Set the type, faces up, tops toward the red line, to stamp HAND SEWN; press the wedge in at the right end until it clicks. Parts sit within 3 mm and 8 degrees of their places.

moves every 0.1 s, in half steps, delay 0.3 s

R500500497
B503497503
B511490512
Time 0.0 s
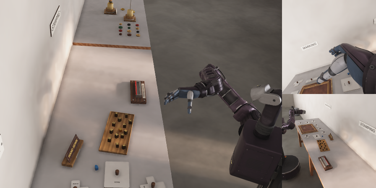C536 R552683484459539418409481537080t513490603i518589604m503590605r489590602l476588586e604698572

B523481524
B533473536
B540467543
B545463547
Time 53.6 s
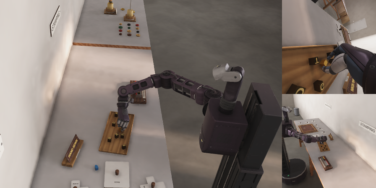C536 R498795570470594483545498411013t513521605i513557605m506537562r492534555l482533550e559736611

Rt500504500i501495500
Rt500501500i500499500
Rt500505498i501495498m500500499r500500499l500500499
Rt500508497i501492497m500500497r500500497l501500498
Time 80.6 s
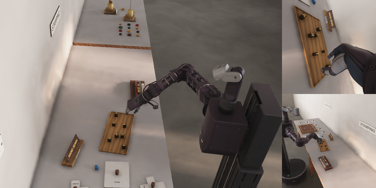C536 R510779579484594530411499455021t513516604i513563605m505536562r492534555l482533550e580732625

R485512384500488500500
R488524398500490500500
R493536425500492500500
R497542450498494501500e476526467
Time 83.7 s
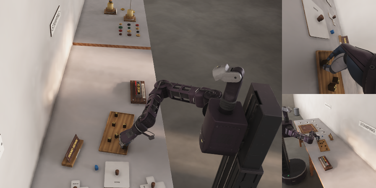C536 R504795536479594526419498442006t513525604i513551605m506537557r492534551l482533546e553746602

R506428538500506500500
R511438573500510500500t500508498m500501499r500501499l500500499
R515458605500512500500e569462573
R517480621500512500500e586470575
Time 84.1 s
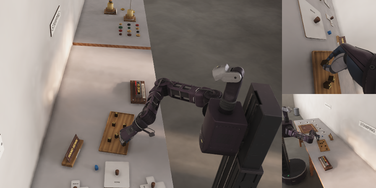C536 R504787539479594526418498443006t513525604i513551606m506537555r492534549l482534545e555740606

R516490624500512500500e593478567
R516496622500514500500e594484557
R516498624502516499500e591484546
R516500624502516499500
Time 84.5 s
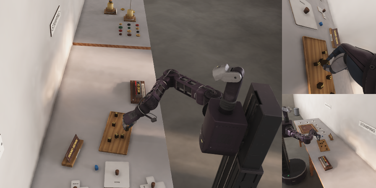C536 R507779561482594528414498450007t512525604i513551606m506538554r492535548l482534544e572734621

R515500625502516499500
R515498625500518500500
R517498626500518500500
R517498626503518501500
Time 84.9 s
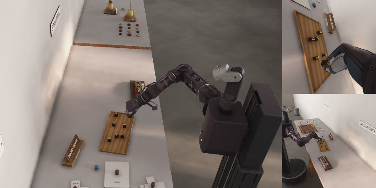C536 R510779588485594530409498459007t512525604i513551606m506538554r492535548l482534544e590731629

R515498622503516501500
R514500623502516499500
R515498625500516500500
R515498622500516500500
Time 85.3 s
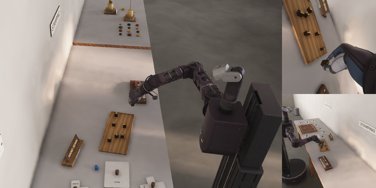C536 R514779616489594532404498472007t512525604i513551606m506538554r492535548l482534544e604728632

R515498622503516501500
R514498623503514501500
R515498622502512499500
R514500610500510500500
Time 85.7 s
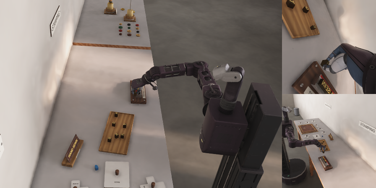C536 R517779642493594533402499483007t512525604i513551606m506538554r492535548l482534544e609727632

R513504595501510502500
R510510576503508501500
R507516553
R506520524502502499500
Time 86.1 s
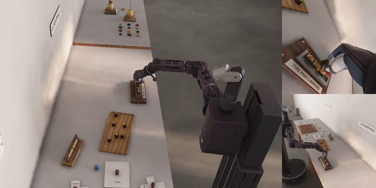C536 R520779668496594533400498491007t512525604i513551606m506538554r492535548l482534544e605728632

R503520501
R501510493
hold
hold
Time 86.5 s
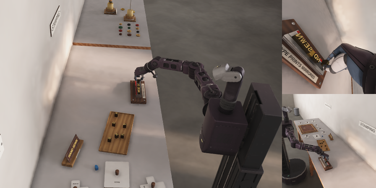C536 R522783677497594534400499494007t512525604i513551606m506538554r492535548l482534544e602730632

hold
hold
R501500497500502500500
R502504495498504501500
R501508493498504501500
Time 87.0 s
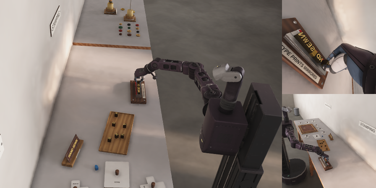C536 R522784677497594534400499494007t512525604i513551606m506538554r492535548l482534544e602730632

R501508493
R501508493
R501508493
R501508493
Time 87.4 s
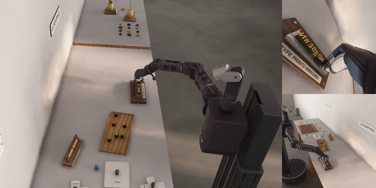C536 R522786676497594533400498497007t512525604i513551606m506538554r492535548l482534544e602730632

R500506496
R501502497
R501500497
hold
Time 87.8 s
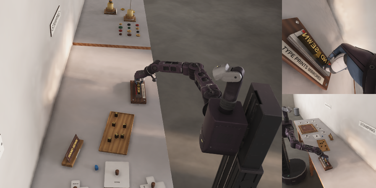C536 R522788675497594533400498497007t512525604i513551606m506538554r492535548l482534544e602731632

hold
Rt501504499i501496499
R501496497t499500500i500499500
Rt500498500i500502500
R501494497t500496500i500504500
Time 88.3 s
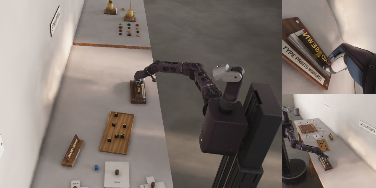C536 R522788675497594533400498497007t512525604i513551606m506538554r492535548l482534544e602731632

R501482497t500494500i500508500m500500502r500500502l500500501
R500466491t500495500m500499503r500499504
R492460462500496500500t500498500i499504500l501499504
R482462426500492500500m500500505r500500503
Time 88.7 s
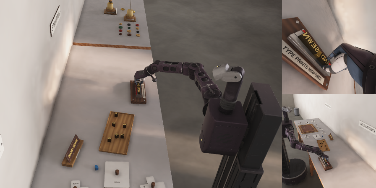C536 R522787675497594533400498497011t512522604i513554606m506538554r492535548l482534544e603730632

R476474396500488500500i500499499m500500505r500500502l500500503
R472486380500486500500m500500502l500500501
R470496371500484500500m500500502r500500502l500500501
R471500369500482500500l500500501
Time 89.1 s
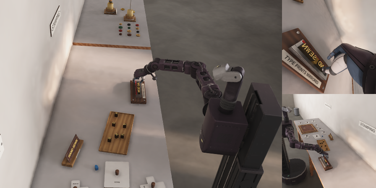C536 R519780665496594533400498493016t512519604i512560606m506537559r492535553l482533547e607728632

R471500369500480500500r500500501
R469500370500480500500r500499501l500500501
R470502371500480500500
R471502373500478500500l501499501e451512492
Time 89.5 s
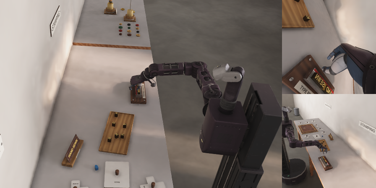C536 R513779638492594533402498481016t512519604i513559605m506537561r492535555l482534549e604729632

R471500373500478500500e442510487
R469498370500478500500e435512484
R472500371500480500500e427514477
R473500372500480500500
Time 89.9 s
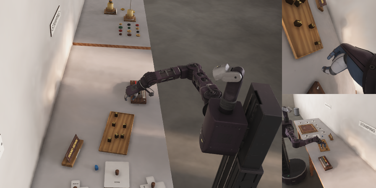C536 R506779612487594532406498466016t512519604i513559605m506537562r492534555l482533550e594731630

R471500373500480500500
R472504375500482500500
R473514386500486500500
R478524399500488500500
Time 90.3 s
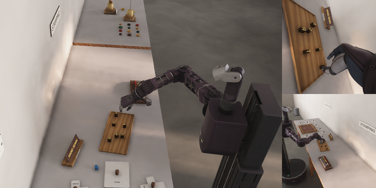C536 R500779584482594530412498452016t512519604i513559605m506537562r492534556l483533550e577735624

R485534427500490500500
R491542453500492500500
R496538475
R499528489
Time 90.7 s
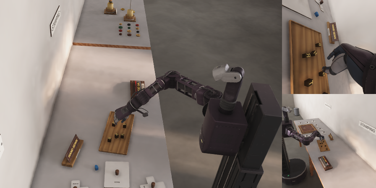C536 R494783561479594528417499444016t512519604i513559605m506537562r492534556l483533550e564740614

R500514496501498502500
hold
hold
hold
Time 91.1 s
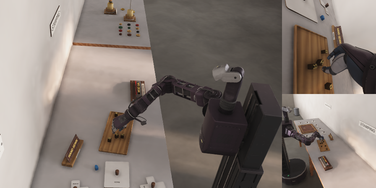C536 R493790557479594528419499441016t512519604i513559605m506537562r492534556l483533550e562744612

hold
R502508499497500499500
R502518499497498499500
R502522499e503504501
R501520497
R501512497
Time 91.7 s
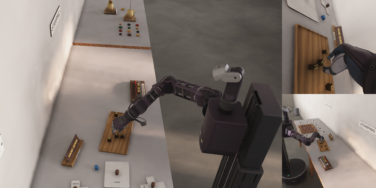C536 R493792557478594527419498441016t512519604i513559605m506537562r492534556l483533550e563745612

hold
hold
hold
Rt501505500i500496500
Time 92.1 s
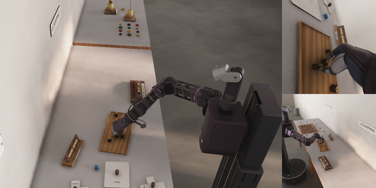C536 R493795557478594527420498440016t512519604i513559605m506537562r492534556l483533550e563746611

hold
Rt500505500
Rt500504500i500496500
Rt500504500
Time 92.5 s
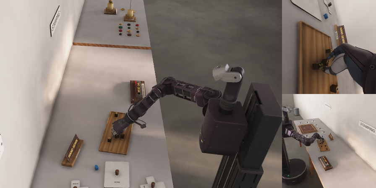C536 R493796557478594527420498440013t513521604i513558605m506537562r492534556l483533550e563746612

Rt500504500i500496500
Rt500501500i500499500
Rt500505498i501495498m500500499r500500499l500500499
Rt500507498i501493498m500500497r500500497l500500498
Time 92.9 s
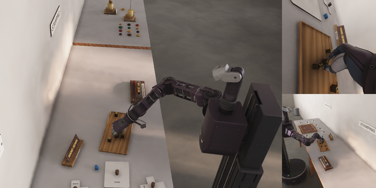C536 R493795557478594527420498440007t513526605i513554605m506537562r492534556l483533550e563746612

Rt500508498i501492498
Rm500500497l500500498
Rt501507498m500500497r500500498l501500498
Rr500500498
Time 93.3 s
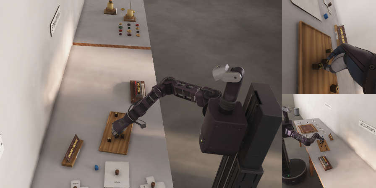C536 R493796557478594527420498440006t513526604i513553605m506537560r492534554l482533549e563746612

Rm500500497r500500498l500500498
hold
R501490497m500500498r500501498
R501476497
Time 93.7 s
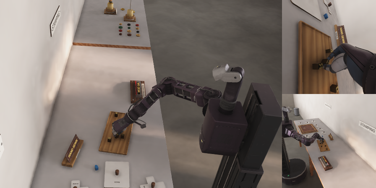C536 R493795557478594527420498440006t513527604i513553605m506537556r492533551l483533546e563746612

R502454508500502500500l500501499
R507432526500506500500
R514430554500508500500r499501499
R522446587500510500500
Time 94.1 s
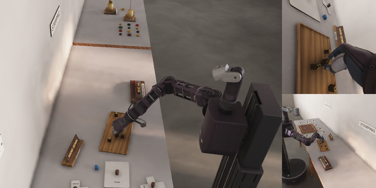C536 R493791557478594527420498441006t513527604i513553605m506537555r492534550l482533545e563743612

R526468612500514500500
R529486622500516500500
R529496622502516499500e583476543
R529498622502516499500e578476534
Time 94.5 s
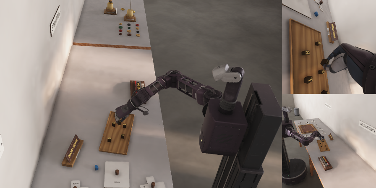C536 R497780575480594528415498447006t513527604i513553605m506537555r491535549l482534545e573737621

R529498622500518500500e575482527
R527498623500518500500e566486520
R526500621502518499500e560484516
R527498623503520501500
